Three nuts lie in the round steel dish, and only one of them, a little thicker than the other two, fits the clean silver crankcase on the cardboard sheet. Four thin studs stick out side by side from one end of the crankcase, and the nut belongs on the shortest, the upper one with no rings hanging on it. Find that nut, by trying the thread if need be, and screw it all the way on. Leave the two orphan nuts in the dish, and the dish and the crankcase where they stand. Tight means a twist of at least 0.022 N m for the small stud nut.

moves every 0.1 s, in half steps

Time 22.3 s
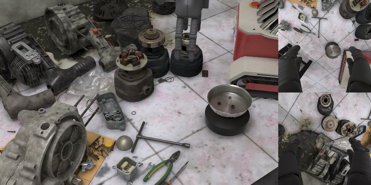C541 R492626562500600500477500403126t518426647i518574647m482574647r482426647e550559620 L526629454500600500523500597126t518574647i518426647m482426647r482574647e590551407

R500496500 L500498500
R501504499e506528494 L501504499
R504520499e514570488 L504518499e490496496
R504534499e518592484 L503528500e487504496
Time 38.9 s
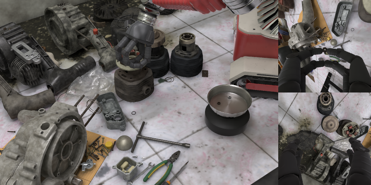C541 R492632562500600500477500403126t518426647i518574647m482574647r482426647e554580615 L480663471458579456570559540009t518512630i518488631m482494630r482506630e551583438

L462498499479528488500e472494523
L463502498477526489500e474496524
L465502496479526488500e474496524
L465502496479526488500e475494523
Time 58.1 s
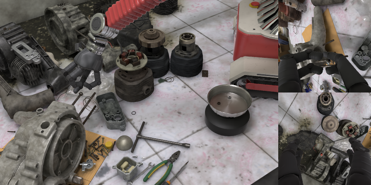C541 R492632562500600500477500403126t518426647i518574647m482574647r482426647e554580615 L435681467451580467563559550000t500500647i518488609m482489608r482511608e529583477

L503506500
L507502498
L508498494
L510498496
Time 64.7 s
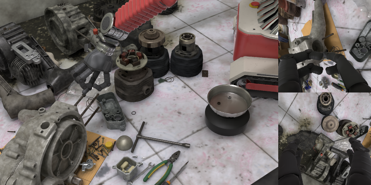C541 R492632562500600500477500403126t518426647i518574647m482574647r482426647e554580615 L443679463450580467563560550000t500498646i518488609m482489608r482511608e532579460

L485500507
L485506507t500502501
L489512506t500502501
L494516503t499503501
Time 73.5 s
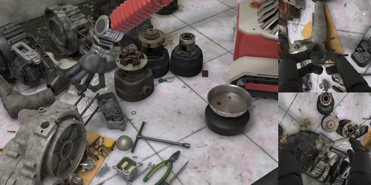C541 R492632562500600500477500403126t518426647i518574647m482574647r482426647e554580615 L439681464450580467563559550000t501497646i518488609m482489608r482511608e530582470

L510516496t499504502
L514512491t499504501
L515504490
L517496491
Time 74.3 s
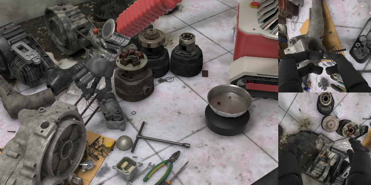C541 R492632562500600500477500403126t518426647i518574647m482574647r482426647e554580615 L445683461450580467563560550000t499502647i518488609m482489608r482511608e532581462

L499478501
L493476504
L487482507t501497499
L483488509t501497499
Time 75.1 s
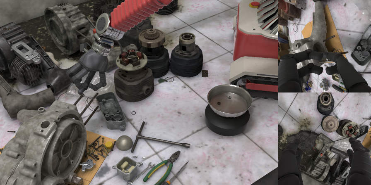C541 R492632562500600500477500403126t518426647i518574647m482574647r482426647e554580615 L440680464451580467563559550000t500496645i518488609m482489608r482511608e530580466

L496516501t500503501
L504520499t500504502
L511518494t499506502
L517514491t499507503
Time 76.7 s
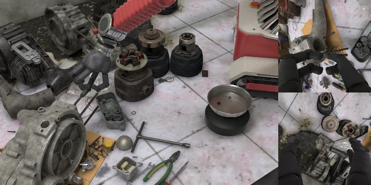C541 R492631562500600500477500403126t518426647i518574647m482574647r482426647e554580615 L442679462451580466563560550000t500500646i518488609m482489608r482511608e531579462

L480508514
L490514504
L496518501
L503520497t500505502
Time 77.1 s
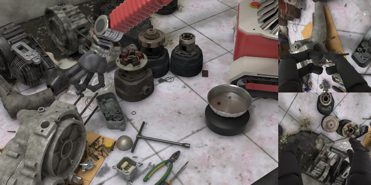C541 R492632562500600500477500403126t518426647i518574647m482574647r482426647e554580615 L439681464450580467563559550000t501495645i518488609m482489608r482511608e530582470

L511518494t499506502
L518516490t498507502
L522510488t498506502
L520496488t498503501
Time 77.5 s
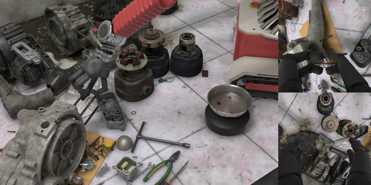C541 R492632562500600500477500403126t518426647i518574647m482574647r482426647e554580615 L441685463450580467563559550000t500502648i518488609m482489608r482511608e531584470

L517490491
L515486493t500498499
L510480496t500497499
L506478497
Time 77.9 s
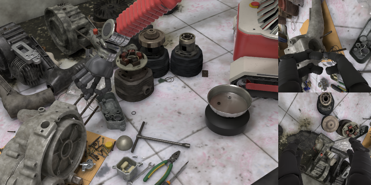C541 R492632562500600500477500403126t518426647i518574647m482574647r482426647e554580615 L444683461450580467563560550000t500502647i518488609m482489608r482511608e532581462

L503484500
Lt501499499
hold
hold
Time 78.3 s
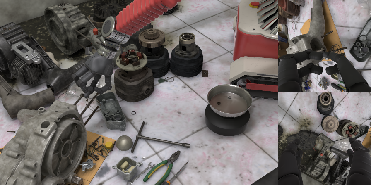C541 R492632562500600500477500403126t518426647i518574647m482574647r482426647e554580615 L444681461450580467563559550000t500500646i518488609m482489608r482511608e532580460

L494490500
L489484500
L485484504
L483490506t500499501
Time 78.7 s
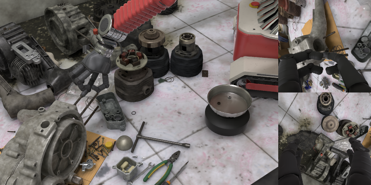C541 R492631562500600500477500403126t518426647i518574647m482574647r482426647e554580615 L442679461451580466563559550000t500500646i518488609m482489608r482511608e532579461

L480496512
L482504510
L486510506
L492512503
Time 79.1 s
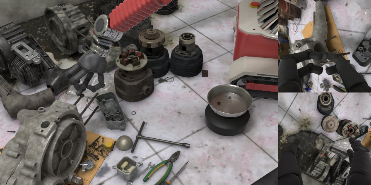C541 R492632562500600500477500403126t518426647i518574647m482574647r482426647e554580615 L438680463450580467563559550000t500497646i518488609m482489608r482511608e530581468

L497516503
L503518500t500504501
L511518494
L517512491t500505501
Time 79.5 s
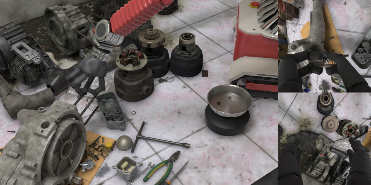C541 R492632562500600500477500403126t518426647i518574647m482574647r482426647e554580615 L439685463451580467563559550000t501500647i518488609m482489608r482511608e531584474

L518502490t499504501
L518496490
L518490490t499500500
L515484493
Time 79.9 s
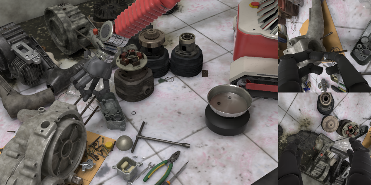C541 R492632562500600500477500403126t518426647i518574647m482574647r482426647e554580615 L443684461450580467563560550000t500503648i518488609m482489608r482511608e532583466

L510480496t500498499
L504478499t500497499e495480479
L499478501
L492478503
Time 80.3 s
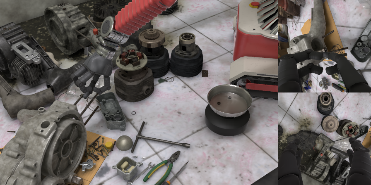C541 R492632562500600500477500403126t518426647i518574647m482574647r482426647e554580615 L443680460450580467563560550000t499501647i518488609m482489608r482511608e531579461

L487484507
L483488509t501498499
L482496510
L480504512
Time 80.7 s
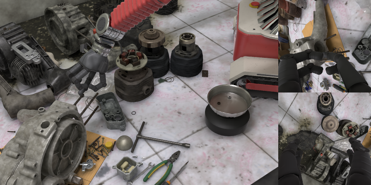C541 R492632562500600500477500403126t518426647i518574647m482574647r482426647e554580615 L440679462450580467563559550000t500498646i518488609m482489608r482511608e530578464

L487510507
L492512503t500502501
L496518501t500503502
L503520500t500504502
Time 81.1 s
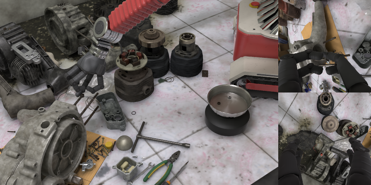C541 R492632562500600500477500403126t518426647i518574647m482574647r482426647e554580615 L438683463450580467563559550000t501497646i518488609m482489608r482511608e530582472

L511516494t499505502
L517510491t499505502
L518502490
L518496490t499501500
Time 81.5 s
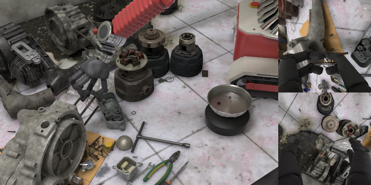C541 R492632562500600500477500403126t518426647i518574647m482574647r482426647e554580615 L441685461450580467563559550000t500503648i518488609m482489608r482511608e531583471

L517490491
L514484494t500499499
L508480497t500498499
L506480497
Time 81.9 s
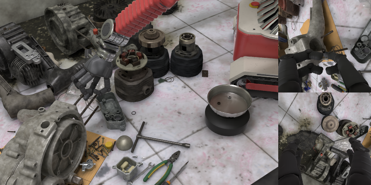C541 R492632562500600500477500403126t518426647i518574647m482574647r482426647e554580615 L444682460450580467563560550000t500502648i518488609m482489608r482511608e532580463

L503484500t500497499
hold
L500496500t501497499
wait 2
L499490504
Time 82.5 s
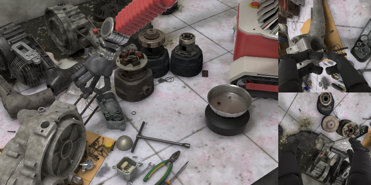C541 R492632562500600500477500403126t518426647i518574647m482574647r482426647e554580615 L444681460450580467563559550000t500500647i518488609m482489608r482511608e532579461

L494486509
L490484507
L490488507
L486492509
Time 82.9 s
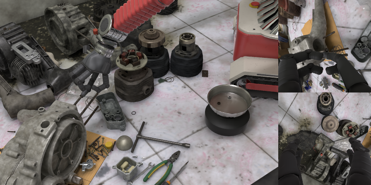C541 R492632562500600500477500403126t518426647i518574647m482574647r482426647e554580615 L442679461451580467563560550000t500498646i518488609m482489608r482511608e531578461

L486496509t501500501
L490502504t500502501
L492502503
L497504503t500503501
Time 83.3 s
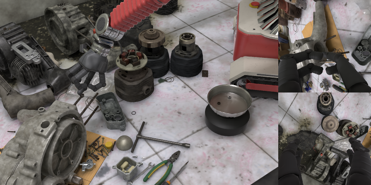C541 R492632562500600500477500403126t518426647i518574647m482574647r482426647e554580615 L439679463450580467563559550000t500497646i518488609m482489608r482511608e530579466

L504506499
L506506497t500505502
L506506497t500506503
Lt499507504
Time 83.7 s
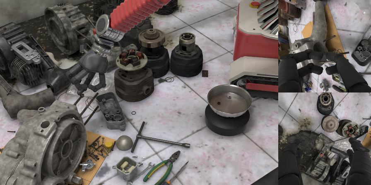C541 R492632562500600500477500403126t518426647i518574647m482574647r482426647e554580615 L440680463450580467563560550000t501495644i518488609m482489608r482511608e530580467

L503506497t499508504
Lt499510505
L503508497
Lt499511505
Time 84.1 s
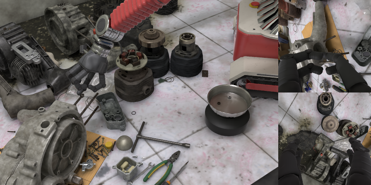C541 R492632562500600500477500403126t518426647i518574647m482574647r482426647e554580615 L439680463450580467563560550000t500494645i518488609m482489608r482511608e530580468

hold
Lt500512505
Lt500513505
Lt500514505
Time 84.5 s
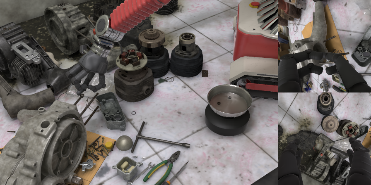C541 R492632562500600500477500403126t518426647i518574647m482574647r482426647e554580615 L439680463450580467563560550000t500494644i518488609m482489608r482511608e530580468

Lt499515506
Lt499517506
Lt499518507
Lt499519507
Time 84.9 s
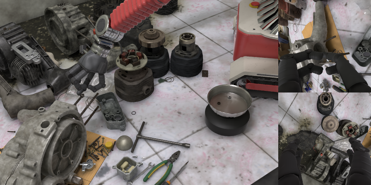C541 R492631562500600500477500403126t518426647i518574647m482574647r482426647e554580615 L439680463450580467563560550000t500495644i518488609m482489608r482511608e530580468

Lt499520507
Lt499520507
Lt499521507
Lt499521507
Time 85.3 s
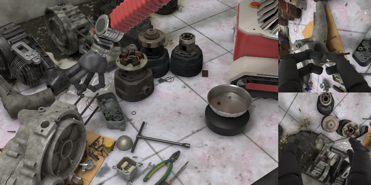C541 R492631562500600500477500403126t518426647i518574647m482574647r482426647e554580615 L439680463450580467563560549000t500497645i518488609m482489608r482511608e530580468

Lt499522507
Lt499522507
L507510498t499522507
Lt499522506
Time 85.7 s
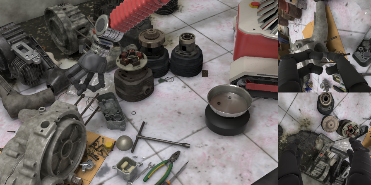C541 R492632562500600500477500403126t518426647i518574647m482574647r482426647e554580615 L439680463450580467563560550000t500499647i518488609m482489608r482511608e530580468

hold
hold
L507504501
L506498503
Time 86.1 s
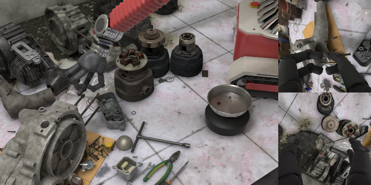C541 R492632562500600500477500403126t518426647i518574647m482574647r482426647e554580615 L439680463450580467563560550003t501507649i518488609m482489608r482511608e530580467

L503492503t498519505
L497478500t499498499
L503466508t500488497
L516460515t500483496
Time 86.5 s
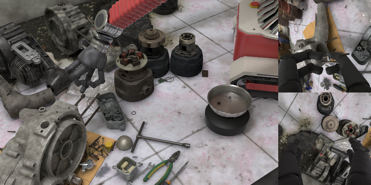C541 R491631562500600500477500403126t518426647i518574647m482574647r482426647e554580615 L439677464450580467563559550010t499514651i518488609m482489608r482511608e529577464

L531450522t501487496
L547448532t501492497
L554452536
L554460533
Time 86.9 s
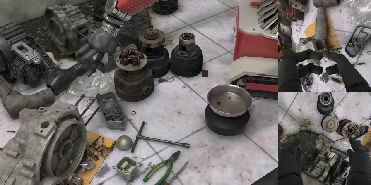C541 R492631562500600500477500403126t518426647i518574647m482574647r482426647e554580615 L450665471450580467563560550000t500500647i518488609m482489608r482511608e531570451

L543470528
L529480519
L514492508
L506496503
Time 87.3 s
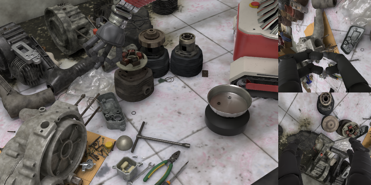C541 R492632562500600500477500403126t518426647i518574647m482574647r482426647e554580615 L455662475450580467563560550000t500500647i518488609m482489608r482511608e532567447

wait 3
Lt501503502i500500504m500499504r500501504
Lt504521507i500491521m500491521r500509521
Lt508544507i500467537m500467537r500533537
Lt513558502i500450534m500450534r500550534
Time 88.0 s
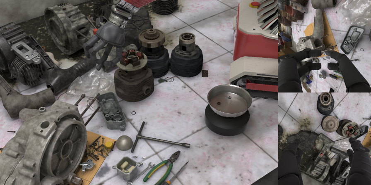C541 R492632562500600500477500403126t518426647i518574647m482574647r482426647e554580615 L455662475450580467563559550010t503511651i518485621m482485620r482515620e532567447

Lt513553494i500447518m500447518r500553518
hold
Lt506517494i500483498m500483498r500517498
Lm500494499r500506499
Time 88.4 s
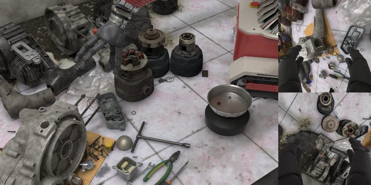C541 R492632562500600500477500403126t518426647i518574647m482574647r482426647e554580615 L455662475450580467563559550126t517571648i518428647m482428647r482571647e532567447

hold
hold
hold
hold
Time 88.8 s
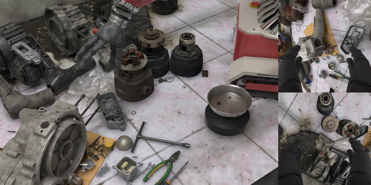C541 R492632562500600500477500403126t518426647i518574647m482574647r482426647e554580615 L455662475450580467563559550126t519574646i518427647m482426647r482574646e532567447

hold
hold
hold
hold
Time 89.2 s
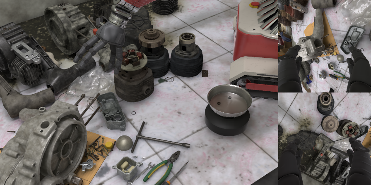C541 R492632562500600500477500403126t518426647i518574647m482574647r482426647e554580615 L455662475450580467563559550126t519574646i518427647m482426647r482574646e532567447

hold
hold
hold
hold
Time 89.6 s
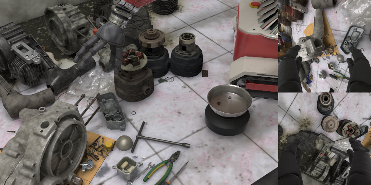C541 R492632562500600500477500403126t518426647i518574647m482574647r482426647e554580615 L455662475450580467563559550126t519574646i518427647m482426647r482574646e532567447

done
